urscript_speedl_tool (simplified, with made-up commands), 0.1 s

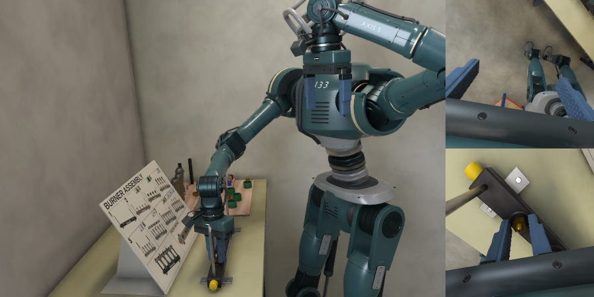R -65 569 1043, 0 100 -4, -79 3 61, 25. L 222 140 894, 0 100 0, -39 0 92, 110. Base. Camera 615, -2 24 97, 100 8 0

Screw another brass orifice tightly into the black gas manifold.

right: speedl(in_tool([0.002, 0.004, 0.001, 0.03, -0.01, -0.34]), a=5)
right: rq_move(197)
left: speedl(in_tool([0.000, 0.000, 0.000, 0.00, 0.00, 0.00]), a=5)
left: rq_move(0)
set_base([0.000, 0.000, 0.00])
